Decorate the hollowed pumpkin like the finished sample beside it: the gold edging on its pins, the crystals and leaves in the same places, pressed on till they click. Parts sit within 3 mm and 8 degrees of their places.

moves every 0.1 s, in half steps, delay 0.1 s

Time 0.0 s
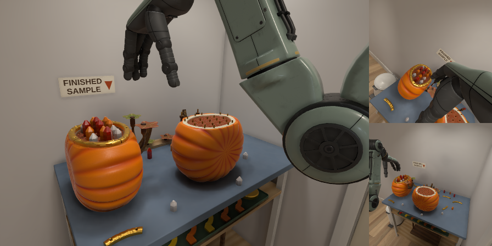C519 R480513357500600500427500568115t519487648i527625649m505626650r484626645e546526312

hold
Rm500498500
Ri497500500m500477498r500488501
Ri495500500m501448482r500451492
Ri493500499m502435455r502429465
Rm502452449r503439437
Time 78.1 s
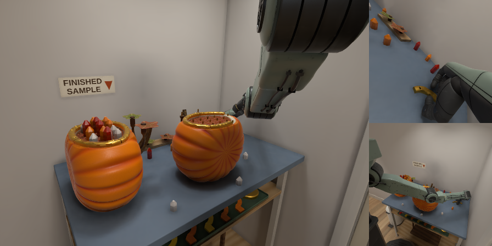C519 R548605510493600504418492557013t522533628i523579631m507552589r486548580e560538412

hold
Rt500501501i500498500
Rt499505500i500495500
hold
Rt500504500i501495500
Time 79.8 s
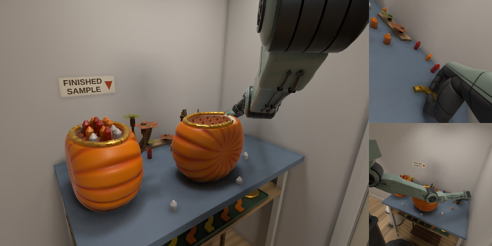C519 R548606510493600505418492557003t522539628i524569631m508552582r486549573e560537412

R500496500
R500488500m500500497r500501497e500486500
R498478499e499474502
R499470497i501494496m500501498r500501497e500466500
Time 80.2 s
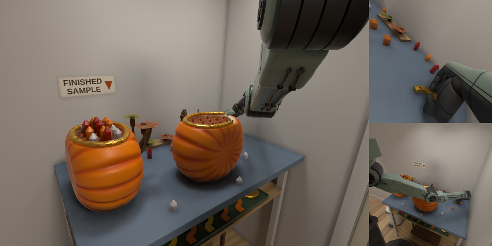C519 R548604510493600504418492557003t522539628i524569631m508552578r486550570e560537412

R499464497e500462500
R500454500e500456500
R500448500e500456500
R500442500e500458500
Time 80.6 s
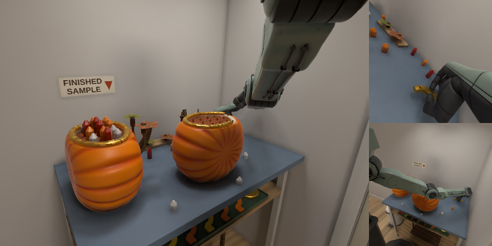C519 R547595510493600505418492557003t522539628i524569630m508553577r486551568e559528412

R501450498e500458500
R500454500e500456500
R498458499e500458500
R500456500e500456500
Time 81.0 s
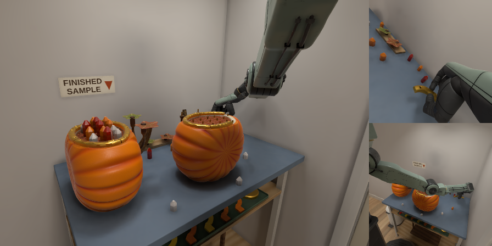C519 R548585510493600505418492557003t522539628i524569630m508553577r486551567e559519412

R501456498e500456500
R500456500e499454502
R498460499e499456502
R498458499e499456502
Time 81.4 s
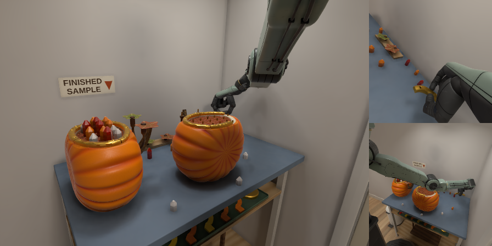C519 R548575510493600505418492557003t522539628i524569630m508553577r486551567e559509412

R500456500e500456500
R500454500e500456500
R501456498e500456500
R501456498e500454500
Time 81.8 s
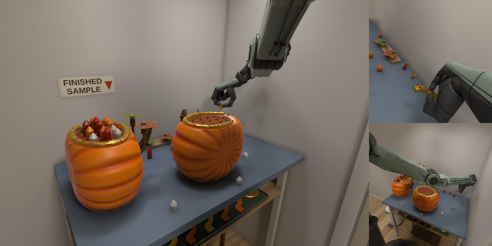C519 R547565510493600505418492557003t522539628i524569630m508553577r486551567e559499412

R500454500e499454502
R500456500e499454502
R498458499e499454502
R498454499e500456500
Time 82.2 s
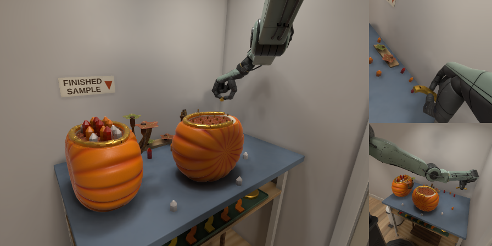C519 R548556510493600505418492557003t522539628i524569630m508553577r486551567e559489412

R500452500e500456500
R500456500e500456500
R500458500e501456503
R500462500e501456503
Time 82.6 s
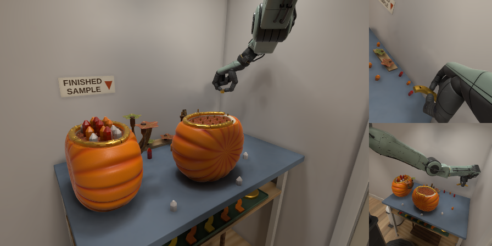C519 R548545510493600505418492557003t522539628i524569630m508553577r486551567e559480412

R500466500e501456503
R500474500e501460503
R501484498e499476502
Re502494501
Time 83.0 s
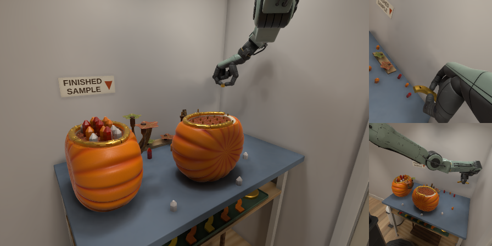C519 R548539510493600504418492557003t522539628i524569630m508553577r486551567e560470412

R500498500
hold
hold
hold
R492502494500508500500
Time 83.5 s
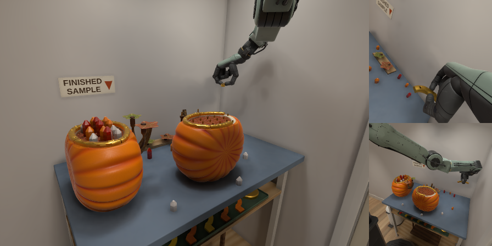C519 R548538510493600504418492557003t522539628i524569630m508553577r486551567e560469412

R483504485500514500500
R480506478500516500500
R480504478500520500500
R477506475500528500500
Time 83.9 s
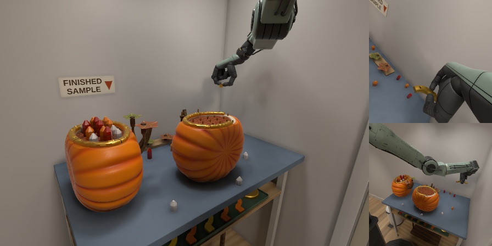C519 R545539507494600505423492564003t522539628i524569630m508553577r486551567e557480405

R475508474500534500500
R474508473500536500500
R470508471500540500500
R468510465500544500500
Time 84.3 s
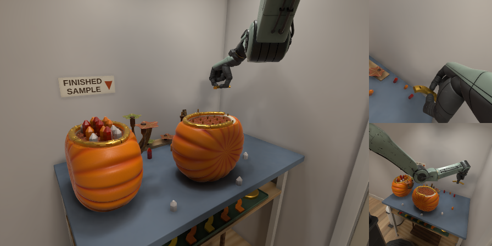C519 R540541502495600506441492580003t522539628i524569630m508553577r486551567e550495392

R467510465501538498500
R469508468501526498500
R481506481500512500500
R493504492
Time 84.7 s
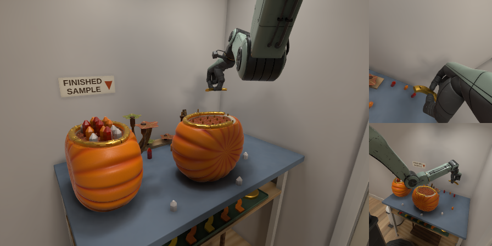C519 R533542495497600508465491593003t522539628i524569630m508553577r486551567e543505379

hold
hold
R500498500
B496500500
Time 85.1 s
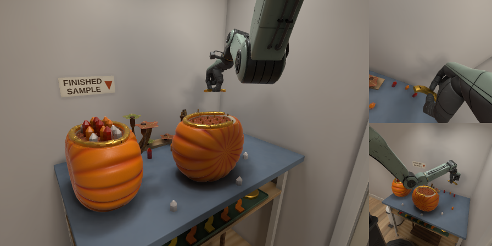C519 R532543494497600508466492594003t522539628i524569630m508553577r486551567e543506378

B488500500
B477500500
B467500500
B459500499
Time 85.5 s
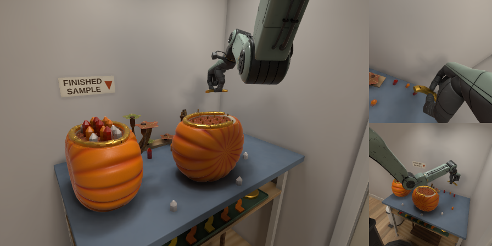C519 R535543491498600508466492594003t522539628i524569630m508553577r486551567e546506375

B452500499
B447500499
R500500500500502500500 B444500500
B442500500
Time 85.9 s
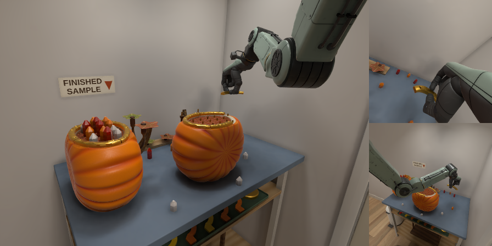C519 R549543478497600508466492594003t522539628i524569630m508553577r486551567e562506361

B442500499
B444500499
B449500499
B454500500
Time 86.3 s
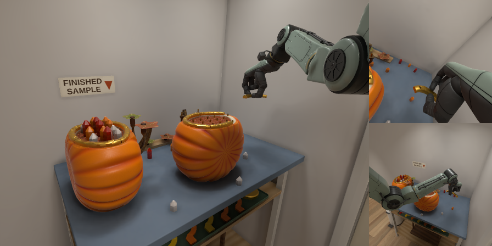C519 R570543459497600508467492594003t522539628i524569630m508553577r486551567e580506344

B462500500
B471500500
B480500500
B490500500
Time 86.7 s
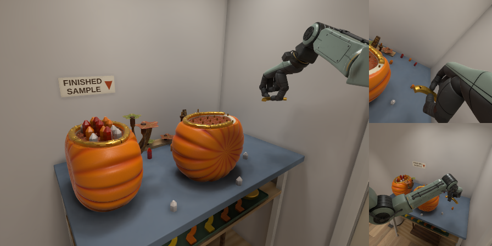C519 R583543447497600508467491594003t522539628i524569630m508553577r486551567e593506332

hold
hold
hold
hold
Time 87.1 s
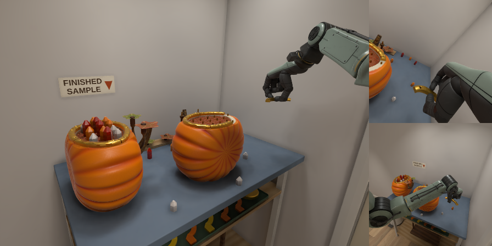C519 R585543445497600508467492594003t522539628i524569630m508553577r486551567e595506330

hold
R483500489500514500500
R463504481500528500500
R454506476500540500500
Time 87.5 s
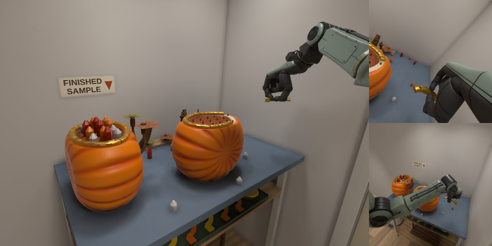C519 R584543445497600508471492595003t522539628i524569630m508553577r486551567e593506329

R454504476501548498500
R457504478501552498500
R460504482500554500500
R462504482500554500500
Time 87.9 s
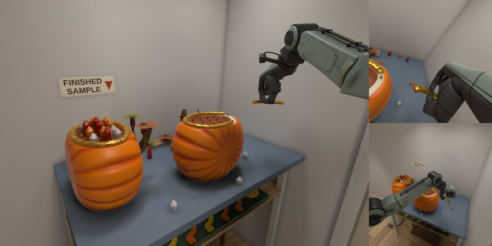C519 R575544440500600508500492600003t522539628i524569630m508553577r486551567e586510321

R462504483498556499500
R459504483498558499500
R457504482500562500500
R457506482500564500500
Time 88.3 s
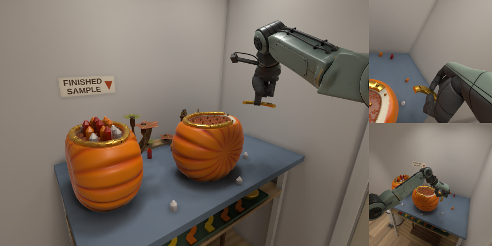C519 R567545436503600507542492591003t522539628i524569630m508553577r486551567e577509322

R456506484498564499500
R455506483498564499500
R455506483498562499500
R456508484497558501500
